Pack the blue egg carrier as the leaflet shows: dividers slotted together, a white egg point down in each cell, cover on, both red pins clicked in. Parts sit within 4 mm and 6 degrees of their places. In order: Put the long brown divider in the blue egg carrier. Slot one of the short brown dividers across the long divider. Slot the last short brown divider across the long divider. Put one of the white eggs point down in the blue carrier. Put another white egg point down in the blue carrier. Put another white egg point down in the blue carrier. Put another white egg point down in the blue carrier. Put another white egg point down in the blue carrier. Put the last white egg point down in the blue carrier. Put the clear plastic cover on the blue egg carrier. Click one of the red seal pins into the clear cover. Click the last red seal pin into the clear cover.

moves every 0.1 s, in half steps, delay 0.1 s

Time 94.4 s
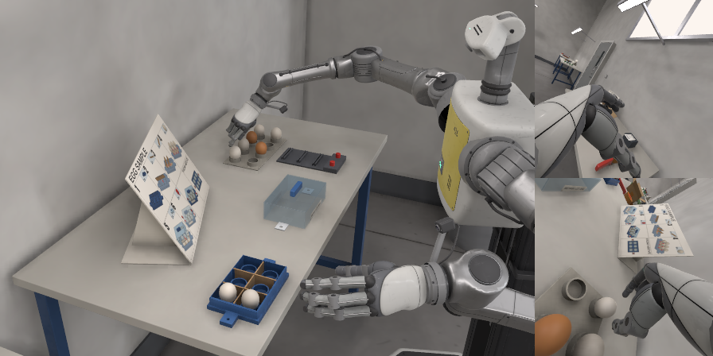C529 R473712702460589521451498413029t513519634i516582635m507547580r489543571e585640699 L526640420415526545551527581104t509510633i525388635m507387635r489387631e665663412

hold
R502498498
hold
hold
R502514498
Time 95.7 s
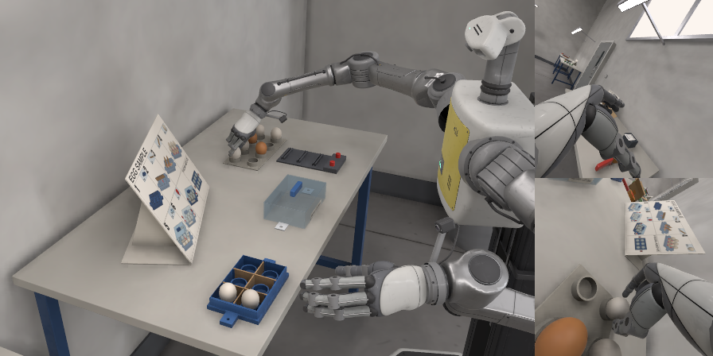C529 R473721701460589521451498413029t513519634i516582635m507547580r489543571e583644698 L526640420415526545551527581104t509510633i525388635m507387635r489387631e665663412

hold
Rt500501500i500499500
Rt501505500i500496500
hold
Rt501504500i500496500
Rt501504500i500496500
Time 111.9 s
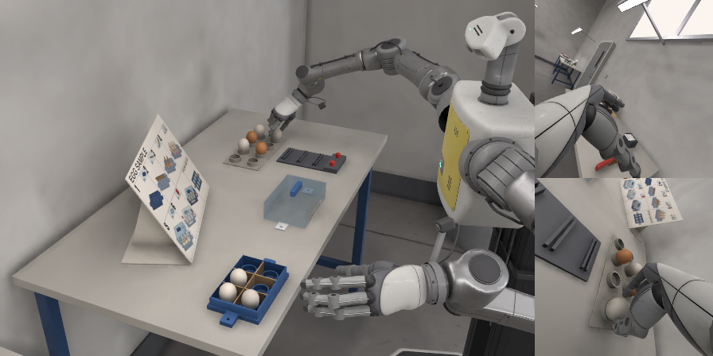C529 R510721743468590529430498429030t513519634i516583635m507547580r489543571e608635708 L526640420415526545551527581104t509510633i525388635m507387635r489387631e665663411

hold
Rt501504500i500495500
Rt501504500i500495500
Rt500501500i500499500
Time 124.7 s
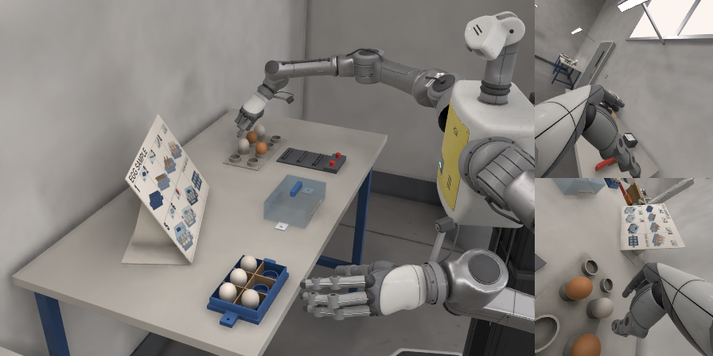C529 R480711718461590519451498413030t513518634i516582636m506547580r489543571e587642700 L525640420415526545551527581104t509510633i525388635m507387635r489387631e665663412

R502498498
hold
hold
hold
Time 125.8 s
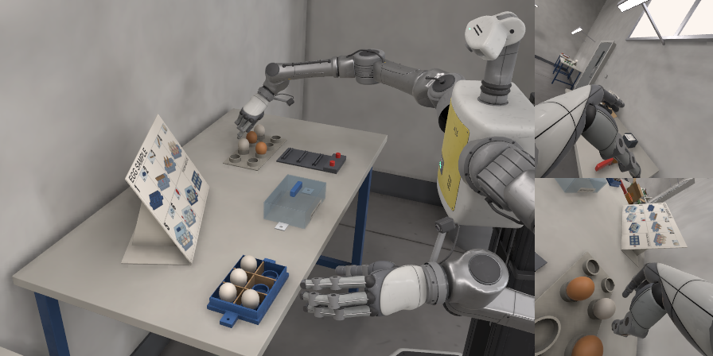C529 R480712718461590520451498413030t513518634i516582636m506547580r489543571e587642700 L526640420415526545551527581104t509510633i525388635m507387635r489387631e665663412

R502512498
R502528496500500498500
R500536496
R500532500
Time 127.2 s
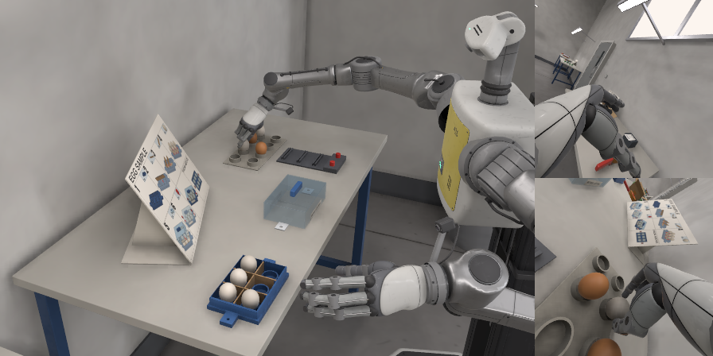C529 R480721717461590520451498413025t514521634i516579636m507547580r489543571e585648699 L526640420415526545551527581104t509510633i525388635m507387635r489387631e665663412

Rt501504500i500496500
Rt500502499i500496499
Rt500507498i501491498m500500498r500500498
Rt501513497i502486496m500500496r500500497
Rt501515497i502486497r500500497
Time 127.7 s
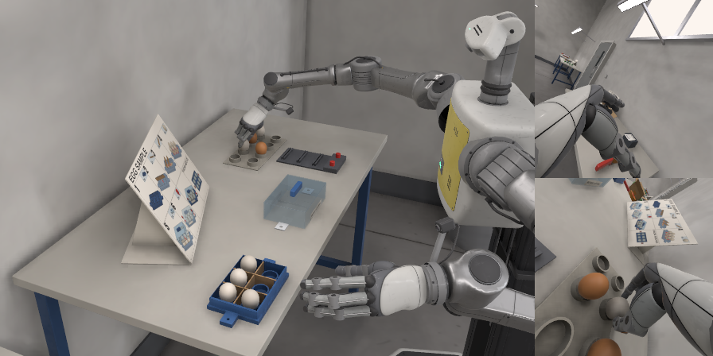C529 R480721717461590520451498413022t514523634i516576635m507547580r489543571e585648699 L526640420415526545551527581104t509510633i525388635m507387635r489387631e665663412

Rt501515497m500500497r500500497
R502496500t501515497m500500497r500500497
R502482500t501514497m500500497r500500497
R502464498t501514497m500500497r500501497
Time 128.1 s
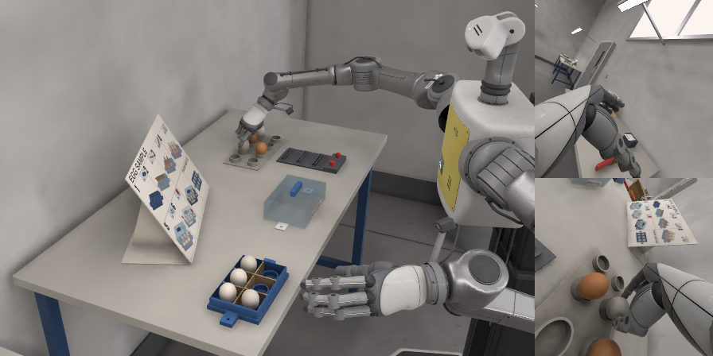C529 R480721717461590520451498413021t514524634i517575635m507547575r489543567e585648699 L526640420415526545551527581104t509510633i525388635m507387635r489387631e665663412

R503438494t501514497m500500497r500501497e511458509
R505418488t501514498m500500497r500501497
R505406469500496500500t501514498m500500497r500501497
R508410449500492500500t501514497m500501497
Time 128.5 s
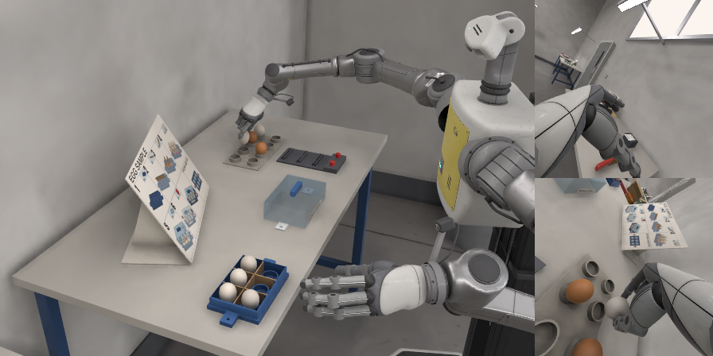C529 R480709716461590520451499413021t514524634i517575635m507547571r489544563e588640701 L526640420415526545551527581104t509510633i525388635m507387635r489387631e665663412

R510424425500490500500t501514497r500501499
R510444407498488500500t501514497m500501498r500502499e521458506
R511466397498486500500t501514497m500501499
R511480393498484500500t501514497
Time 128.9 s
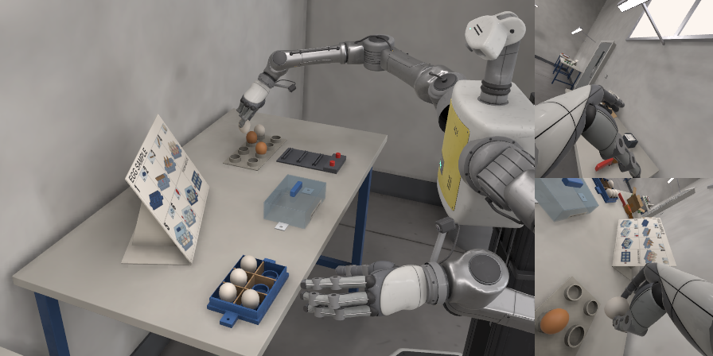C529 R482694701460590518457499410021t514524634i517575635m507548568r489546561e594630704 L526640420415526545551527581104t509510633i525388635m507387635r489387631e665663412

R513492391500484500500t501514497
R513498389500484500500
R513498389498484500500e490492495
R513496389498486500500e479490492
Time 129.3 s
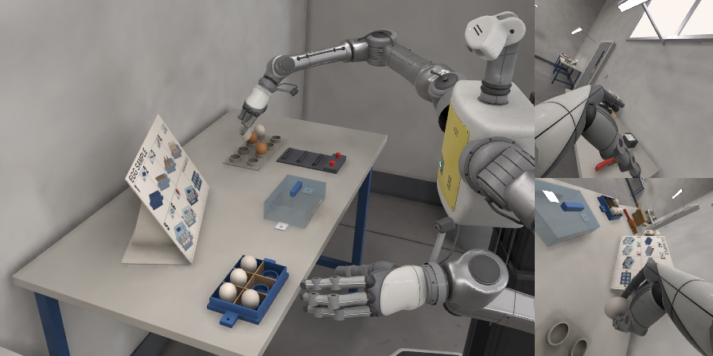C529 R484691678458590514467499405022t514524634i517575635m507549567r489547560e595627704 L526640420415526545551527581104t509510633i525388635m507387635r489387631e665663412

R513498391498486500500
R513498391498484500500
R513498389498484500500
R513498391500486500500
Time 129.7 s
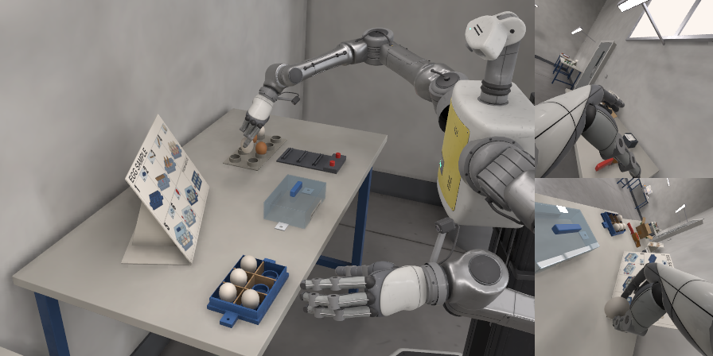C529 R486691654457590509478499403022t514524634i517575635m507549567r489547560e591626702 L526640420415526545551527581104t509510633i525388635m507387635r489387631e665663412

R513498391500486500500e458500479
R513498391498486500500e454500476
R513498391498486500500
R513498391498484500500
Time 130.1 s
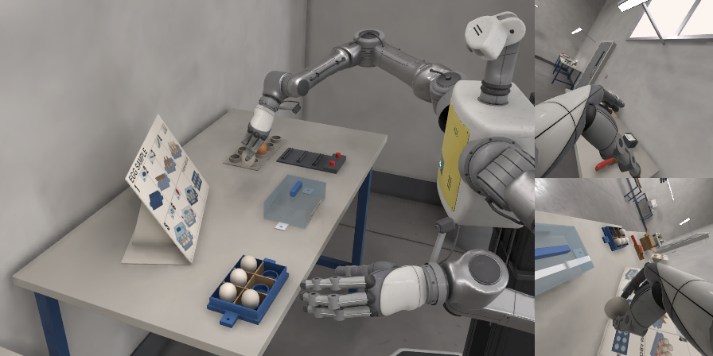C529 R488691630457590504488499401022t514524634i517575635m507549567r489547560e583626698 L526640420415526545551527581104t509510633i525388635m507387635r489387631e665663412

R513498391498484502500
R513498391500486502500
R513498393500486500500e440510455
R513498393498486500500e440506451
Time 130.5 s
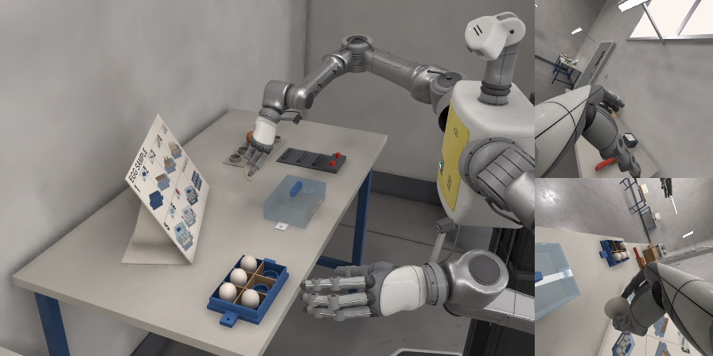C529 R490691606456590500499499400022t514524634i517575635m507549567r489547560e572629691 L526640420415526545551527581104t509510633i525388635m507387635r489387631e665663412

R513498391498486500500
R513498391498484500500
R513498393500484500500
R513496393498486502500
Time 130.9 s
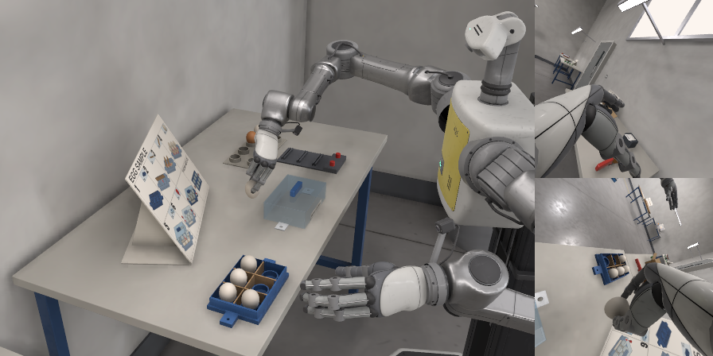C529 R493691582457590495510499400022t514524634i517575635m507549567r489547560e559631680 L526640420415526545551527581104t509510633i525388635m507387635r489387631e665663412

R513496393498486502500
R513498393498486500500
R513498393498486500500e449504420
R513498393500486502500
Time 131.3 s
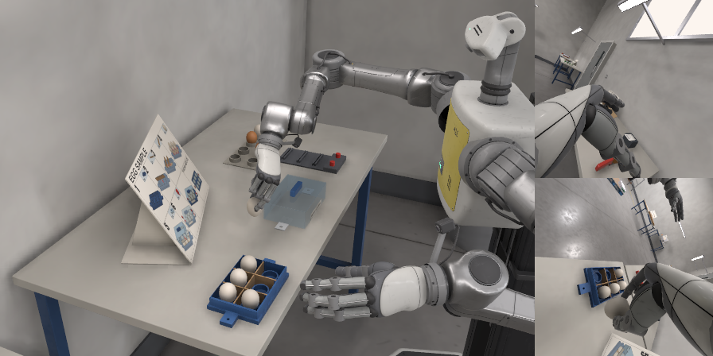C529 R495691559458590490520499402022t514524634i517575635m507549567r489547560e548635665 L526640420415526545551527581104t509510633i525388635m507387635r489387631e665663412

R513502393500486502500
R513508393498486500500
R513520397498486500500
R512532407498486502500
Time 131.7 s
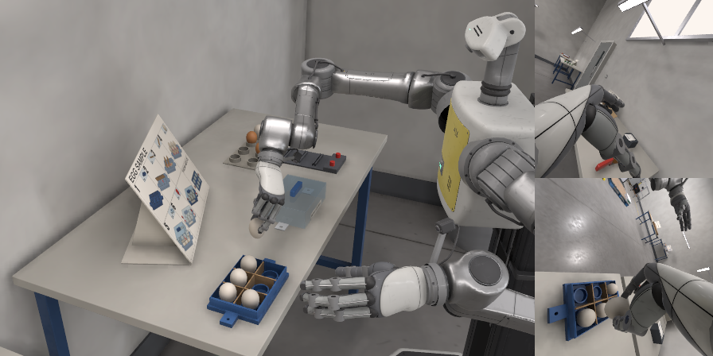C529 R497692535459590486530499405022t514524634i517575635m507549567r489547560e538636647 L526640420415526545551527581104t509510633i525388635m507387635r489387631e665663412

R510546431498490502500
R506552457498494500500
R505542484
R502526500
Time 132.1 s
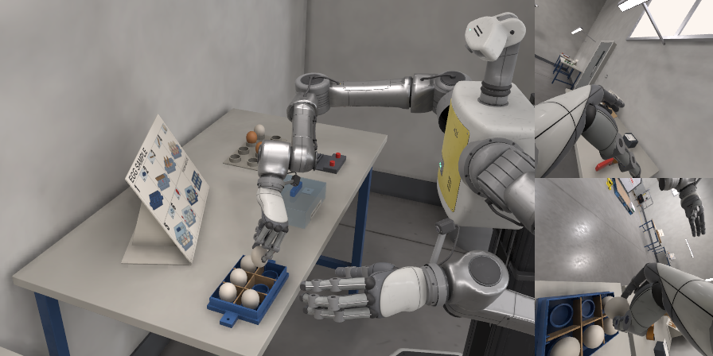C529 R499702518461590483537498407022t514524634i517575635m507549567r489547560e535643632 L526640420415526545551527581104t509510633i525388635m507387635r489387631e665663412

R502510504
R502502504500500502500
hold
R502498502
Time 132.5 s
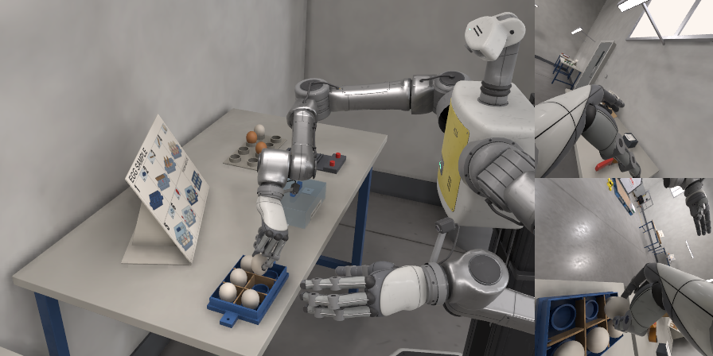C529 R499705518460590482538498407022t514524634i517575635m507549567r489547560e535646631 L526640420415526545551527581104t509510633i525388635m507387635r489387631e665663412

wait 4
R502498504
hold
R504498504
hold
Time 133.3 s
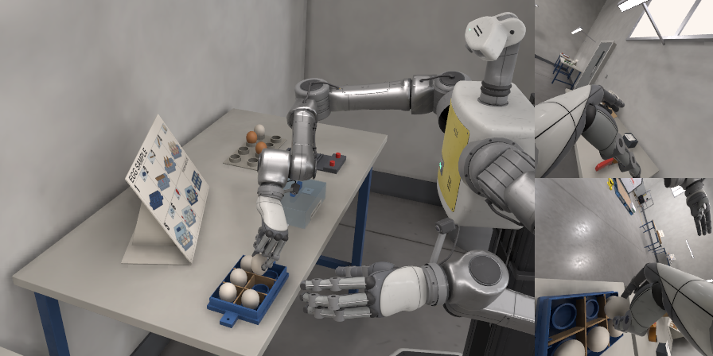C529 R499705518460590482538499407022t514524634i517575635m507549567r489547560e535646632 L526640420415526545551527581104t509510633i525388635m507387635r489387631e665663412

hold
R504516500498498500500
R504536500e501520492
R504548500
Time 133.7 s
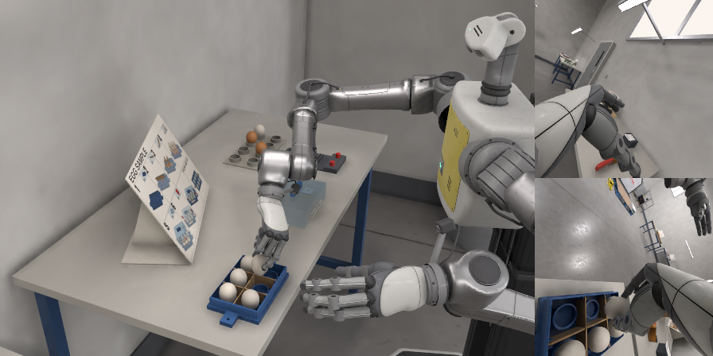C529 R499707518460590482538498408022t514524634i517575635m507549567r489547560e535647632 L526640420415526545551527581104t509510633i525388635m507387635r489387631e665663412

R504548502498500500500
R506544501
R504534502
R502524502
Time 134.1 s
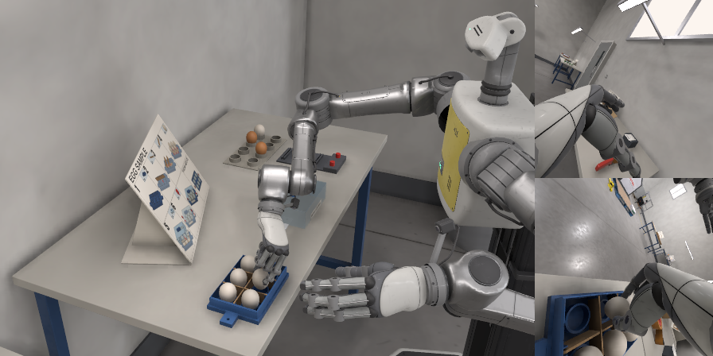C529 R499717518461590481538497408022t514524634i517575635m507549567r489547560e536653631 L526640420415526545551527581104t509510633i525388635m507387635r489387631e665663412

R502514502
R502506502
hold
hold
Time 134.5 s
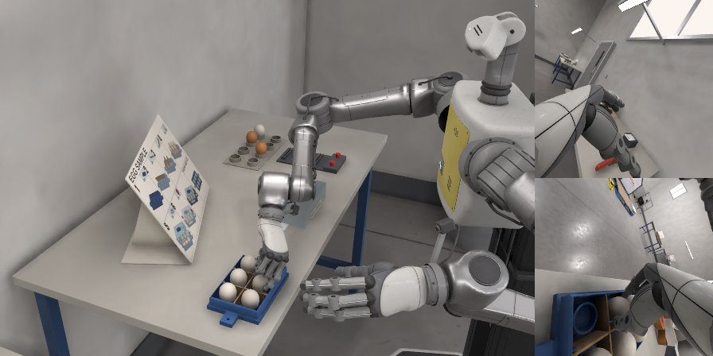C529 R499721518461590481538497408022t514524634i517575635m507549567r489547560e537656630 L526640420415526545551527581104t509510633i525388635m507387635r489387631e665663412

Rt501507499i500493499
Rt500499500i500499500
Ri500501500
hold
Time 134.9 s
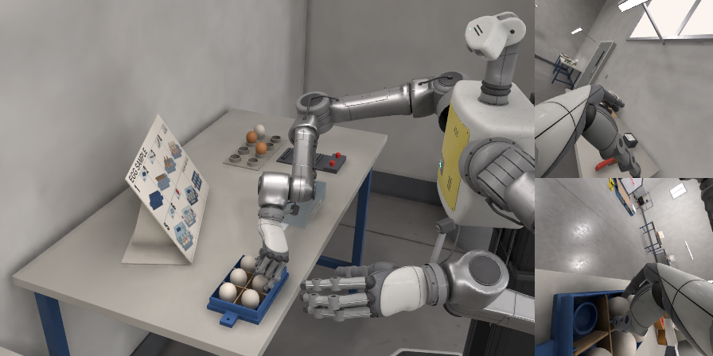C529 R499721518460590481538497408023t514523634i516576636m507549567r489547560e537656630 L526640420415526545551527581104t509510633i525388635m507387635r489387631e665663412

Rt500499500i500501500
hold
Rt499495500i500505500m500500501
Rt499496500i500506500m500499506r500498505
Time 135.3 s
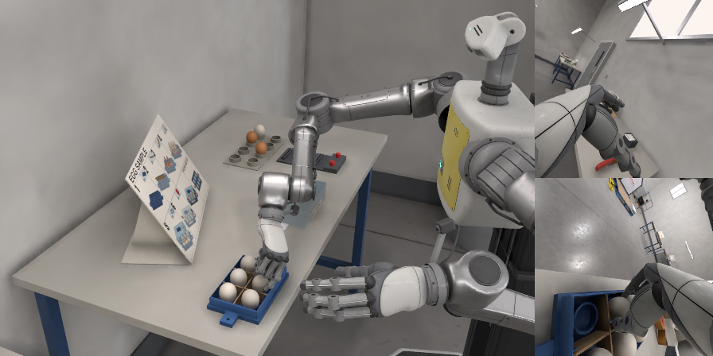C529 R499721518461590481538497408025t514522634i517577636m507549567r489547560e537656630 L526640420415526545551527581104t509510633i525388635m507387635r489387631e665663412

Rt500498500i500504500
Rm500500506r500499506
R502486502m500500506r500499506
R502464502i500501500m500500506r500499505
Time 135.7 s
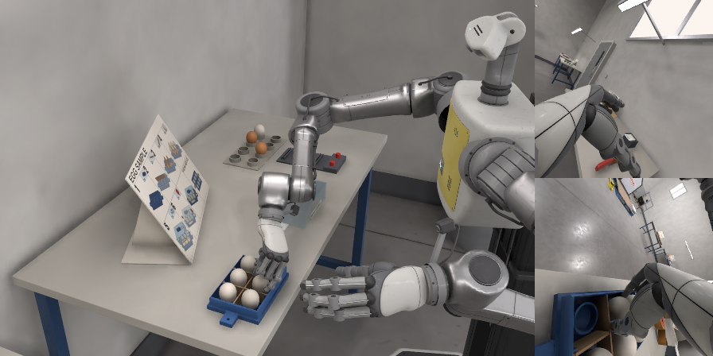C529 R499721518461590481538497408030t513519634i517582636m507548574r489545565e537656630 L526640420415526545551527581104t509510633i525388635m507387635r489387631e665663412

R503438510500502500500m500499504r500499504
R502416524500504500500
R502414548500508500500m500500501
R500430576500514500500
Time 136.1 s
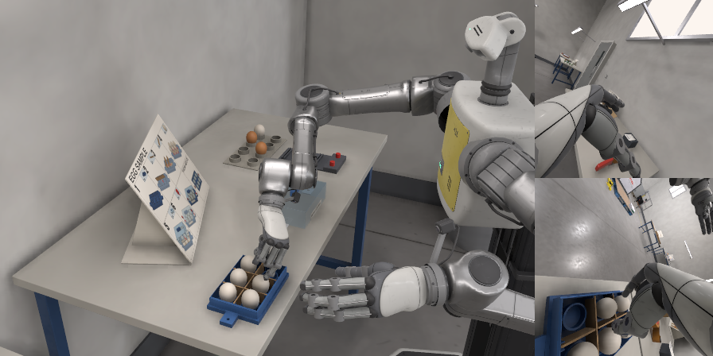C529 R499710520460590481537497407030t513519634i517583636m507547580r489544571e536649634 L526640420415526545551527581104t509510633i525388635m507387635r489387631e665663412

R500452596500518498500e523464586
R499472608500518498500e532476592
R499484610500518500500
R499494612502520500500
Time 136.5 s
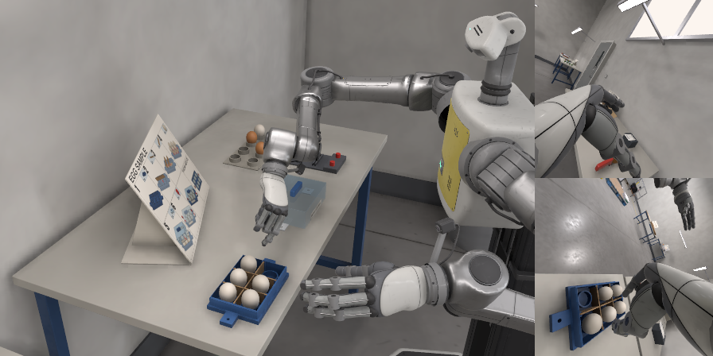C529 R499699539458590486526497404030t513519634i517583636m507547580r489544571e541642652 L526640420415526545551527581104t509510633i525388635m507387635r489387631e665663412

R499498612502520500500
R499502612500520498500
R499500612500520498500
R499500612502520500500
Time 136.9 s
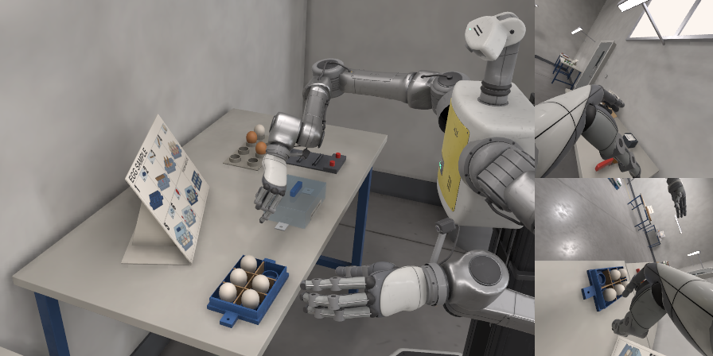C529 R498698563457590492512497401030t513519634i517583636m507547580r489544571e552642671 L526640420415526545551527581104t509510633i525388635m507387635r489387631e665663412

R499500612502520500500
R499500612500520500500
R499500610500520500500
R499500610502520500500e565474553
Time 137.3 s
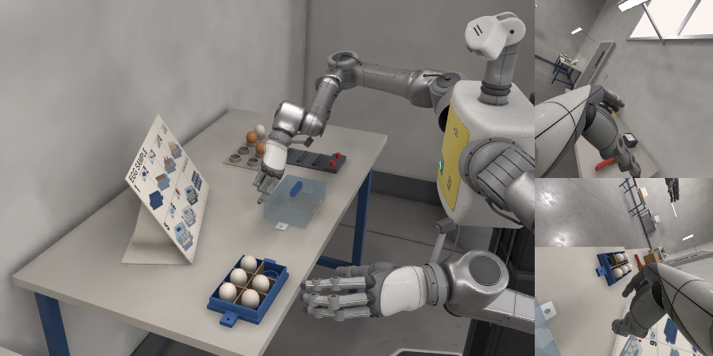C529 R498698584456590498499497400030t513519634i517583636m507547580r489544571e565640686 L526640420415526545551527581104t509510633i525388635m507387635r489387631e665663412

R499498610502520500500
R499498610500520500500
R499500612500520498500
R499500612502518500500
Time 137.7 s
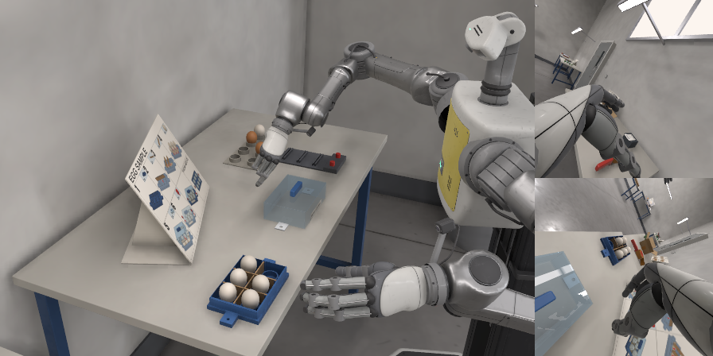C529 R497698610456590505482497402030t513519634i517583636m507547580r489544571e579635697 L526640420415526545551527581104t509510633i525388635m507387635r489387631e665663412

R499500610502518500500
R499498610500520500500
R497498613500520500500
R497498613502520500500
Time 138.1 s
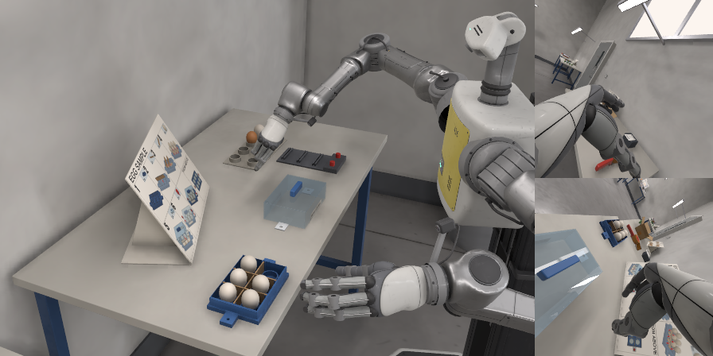C529 R497698634458590511469497405030t513519634i517583636m507547580r489544571e592630703 L526640420415526545551527581104t509510633i525388635m507387635r489387631e665663412

R497498611502520500500
R499498610500520500500e535478509
R499498610500520500500e533476507
R499498610502520500500
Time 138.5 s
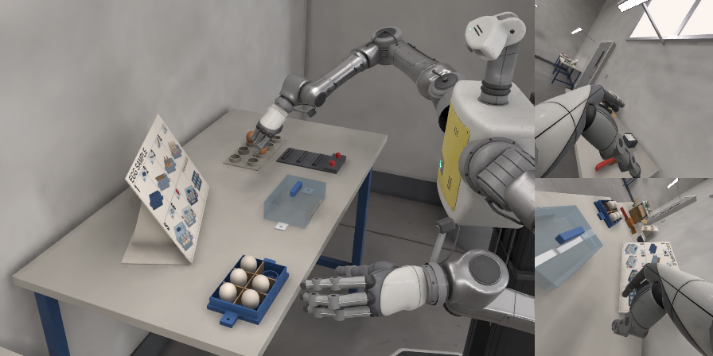C529 R496698659460590517455497411030t513519634i517583636m507547580r489544571e602625706 L526640420415526545551527581104t509510633i525388635m507387635r489387631e665663412

R499500610502520500500
R497498613502520500500
R497498613502520500500
R499498610500520500500
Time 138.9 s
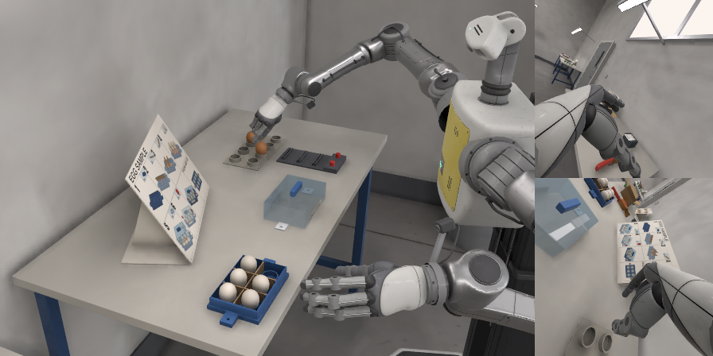C529 R495698682463590523443498418030t513519634i517583636m507547580r489544571e607622707 L526640420415526545551527581104t509510633i525388635m507387635r489387631e665663412

R499498610500520500500
R499498610502520500500
R497498611502520500500e492504499
R497500611502520500500e486506497
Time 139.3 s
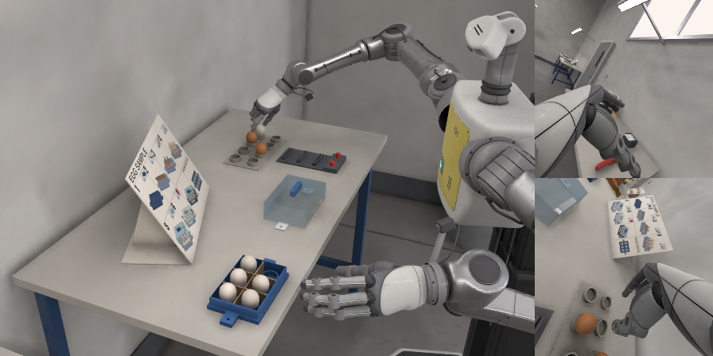C529 R495698707467590528432497427030t513519634i517583636m507547580r489544571e609623708 L526640420415526545551527581104t509510633i525388635m507387635r489387631e665663412

R497500611502520500500
R499504610502522500500
R499512608502520500500
R499524604502520500500
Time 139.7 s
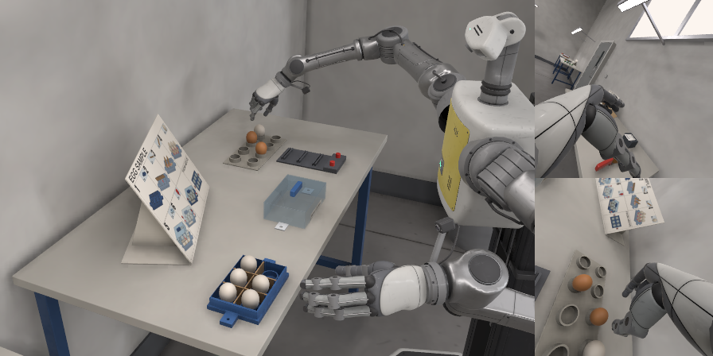C529 R494699731472590533421498438030t513519634i517583636m507547580r489544571e606626707 L526640420415526545551527581104t509510633i525388635m507387635r489387631e665663412

R499540586502516500500
R499550558502512500500
R499548532502508500500
R501534512e481522494
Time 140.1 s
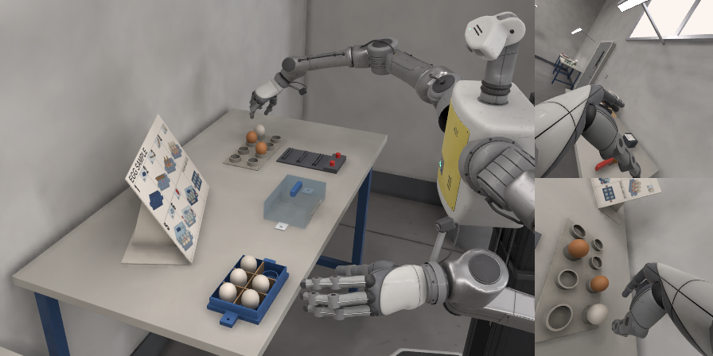C529 R494706748475590535416498447030t513519634i517583636m507547580r489544571e598636705 L526640420415526545551527581104t509510633i525388635m507387635r489387631e665663412

R502516500e492506497
R502504498
hold
hold
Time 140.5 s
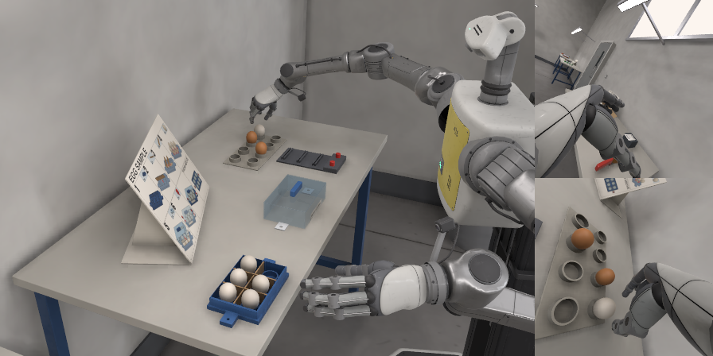C529 R494712751476590537414498449030t513519634i517583636m507547580r489544571e596638705 L526640420415526545551527581104t509510633i525388635m507387635r489387631e665663412

hold
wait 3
R502496498
R502496496
hold
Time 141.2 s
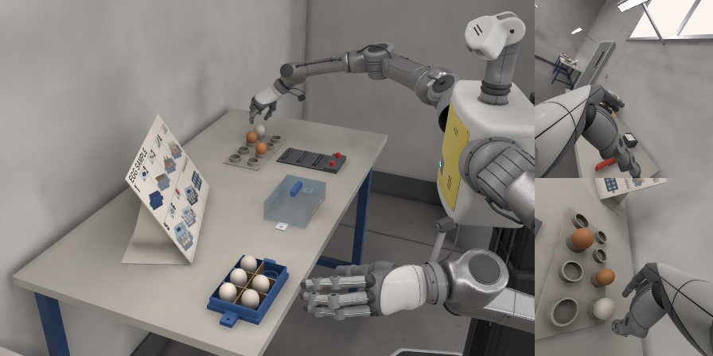C529 R493712751476590537414498449030t513519634i517583636m507547580r489544571e596638704 L526640420415526545551527581104t509510633i525388635m507387635r489387631e665663412

hold
hold
R504514498
R506528496
R504534498
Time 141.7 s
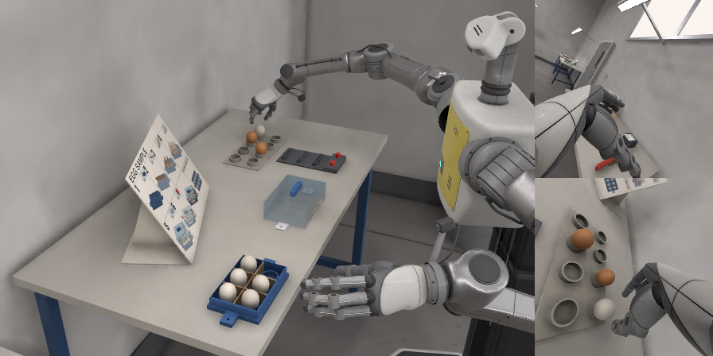C529 R494713750477590537414498449030t513519634i517583636m507547580r489544571e596639705 L526640420415526545551527581104t509510633i525388635m507387635r489387631e665663412

R502532498
R502524498
R502512500
R502504500
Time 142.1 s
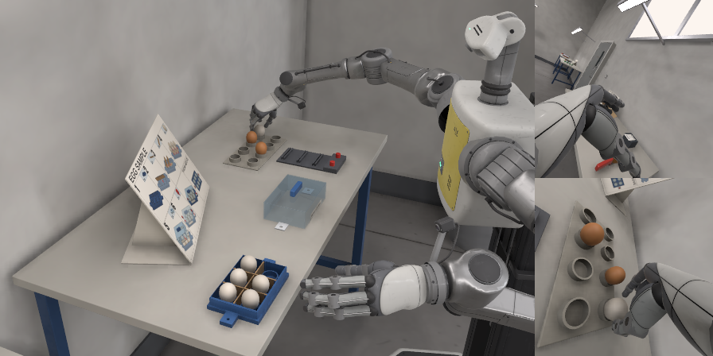C529 R494720750477590537414498449030t513519634i517583636m507547580r489544571e595643704 L526640420415526545551527581104t509510633i525388635m507387635r489387631e665663412

R502500498
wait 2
Rt501502500i500498500
Rt501505500i500495500
Rt501505500i500495500
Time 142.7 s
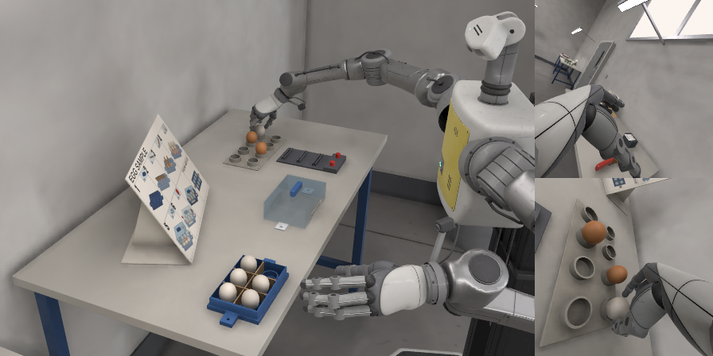C529 R494721750476590537414498449030t513519634i517582636m507547580r489544571e595644704 L526640420415526545551527581104t509510633i525388635m507387635r489387631e665663412

Rt501505500i500495500
Rt501504500i500495500
Rt500501499i500497499
Rt500507498i500492498m500500498r500500498
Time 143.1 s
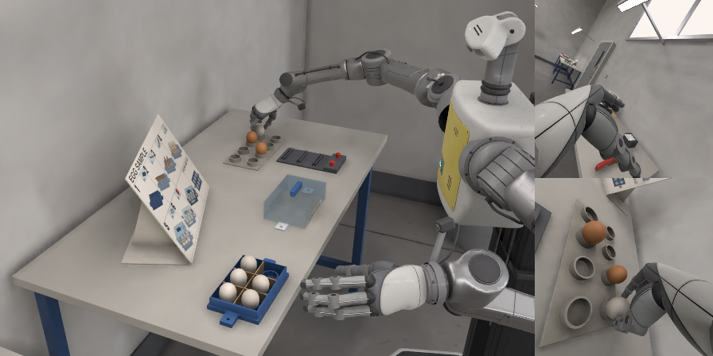C529 R494721750476590537414498449023t514524634i517578636m507547580r489544571e595644704 L526640420415526545551527581104t509510633i525388635m507387635r489387631e665663412

Rt501512497i501488497m500500496r500500497
Rt501515497i501487497r500500497
Rt501514497m500500497r500500497
R502494498t501514497i502487497m500500497r500500497
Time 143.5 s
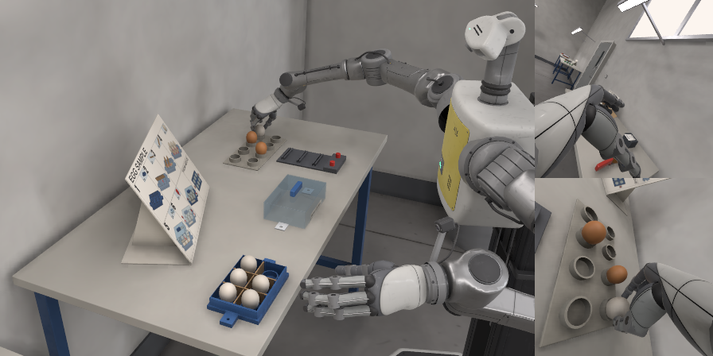C529 R494721750476590537414498449021t514524634i516576635m507547577r489544569e595644704 L526640420415526545551527581104t509510633i525388635m507387635r489387631e665663412

R502482498t501514497m500500497r500500497
R502466498t501514497m500500497r500501497
R504440496t500514497m500500497r500501497
R505420490500498500500t500514497m500500497r500501497e517448509
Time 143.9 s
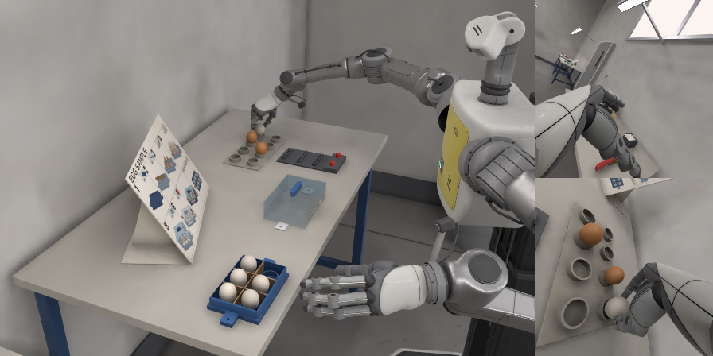C529 R494718750476590537414498449021t514525634i517576635m507547573r489544565e596642704 L526640420415526545551527581104t509510633i525388635m507387635r489387631e665663412

R506408471500494500500t500514497m500500497r500501497e525436508
R504408450500490500500t500514497m500501497
R506422427500486500500t500514497r500501498
R507440411500482500500t500514497
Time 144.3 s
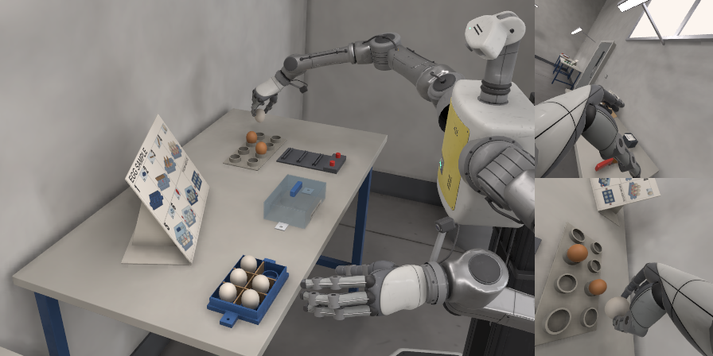C529 R494700744475590536416499445021t514525634i517576635m507548569r489546561e602629706 L526640420415526545551527581104t509510633i525388635m507387635r489387631e665663412

R508462399498480500500t500514497
R507480393498480500500t500514497
R509490391498478500500t500514497
R509496389498478500500t500514497e512482499
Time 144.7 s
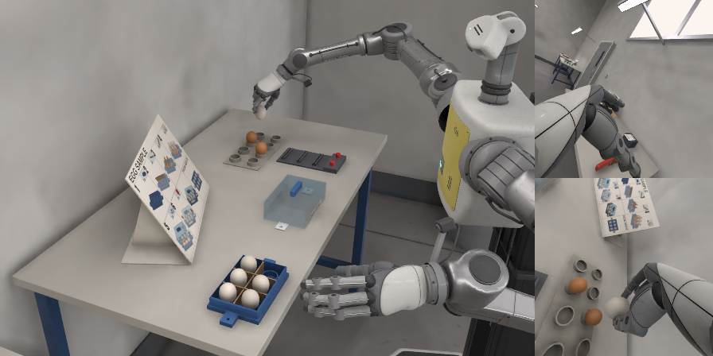C529 R495691724470590533424499435021t514525634i517576635m507548568r489546560e610622707 L526640420415526545551527581104t509510633i525388635m507387635r489387631e665663412

R509498389498478500500t500514497
R507500389498478500500t500514497
R509500391500480500500t500514497
R509500391500480500500t500514497
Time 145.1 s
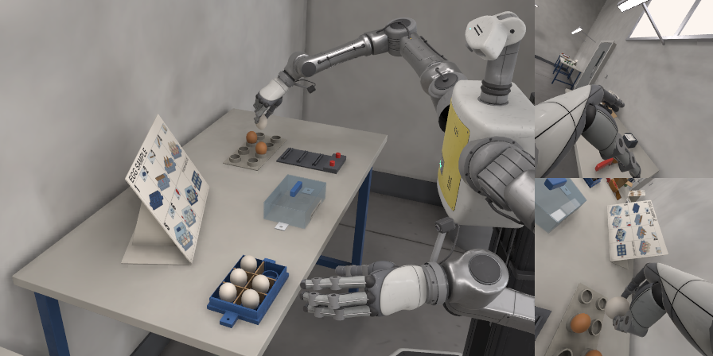C529 R496691703466590528434498425021t514525634i517576635m507548568r489546560e612619707 L526640420415526545551527581104t509510633i525388635m507387635r489387631e665663412

R509498391498478500500t500514497
R507498391498478500500t500514497
R507500391498480498500t500514497e471504494
R507500389498480498500t500514497
